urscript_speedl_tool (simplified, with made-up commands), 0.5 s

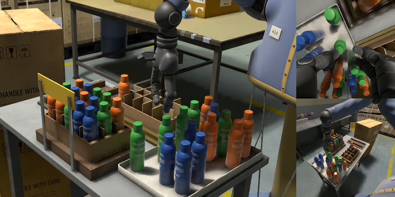R 64 502 1113, 0 100 1, -25 -1 97, 30, tips 0 -27 177, 15 26 178, -15 26 178. Base. Camera 706, 1 40 91, 100 -3 0

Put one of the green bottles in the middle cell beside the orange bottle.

speedl(in_tool([-0.008, -0.036, 0.006, 0.00, 0.00, 0.01]), a=5)
rq_move(204)
set_thumb([0.000, 0.000, 0.000])
set_index([0.000, 0.000, 0.000])
set_middle([0.000, 0.000, 0.000])
set_base([0.000, 0.000, 0.000])
